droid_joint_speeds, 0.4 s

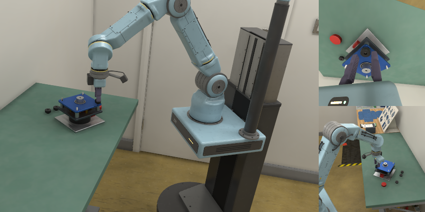R joints -4 29 4 98 -19 62 -5, 571 61 114, 0 0 -100, 5 100 0, 32. Torso joints 475. Base. Camera 825 1254 692, -35 -83 -44, -93 34 11

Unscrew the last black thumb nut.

[0.01, 0.04, 0.00, 0.05, 0.03, -0.11, 0.02, 0.56, 0.000, 0.000, 0.000, 0.000]
